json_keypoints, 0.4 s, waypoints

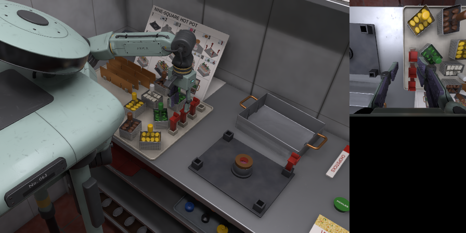R 605 -34 156, 1 -1 -100, -1 100 -1, 46. Base. Camera -165 -603 945, 59 45 -66, 64 -77 4
{"arm": {"points": [604.5, -33.5, 275.7, 605.4, -67.3, 155.9, 604.9, -1.3, 155.5]}, "base": [0.0, 0.0, 0.000]}

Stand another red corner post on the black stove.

{"arm": {"points": [600.9, -16.5, 266.6, 600.9, -49.7, 146.6, 600.5, 16.3, 146.5]}, "base": [-0.1, -0.1, 0.000]}
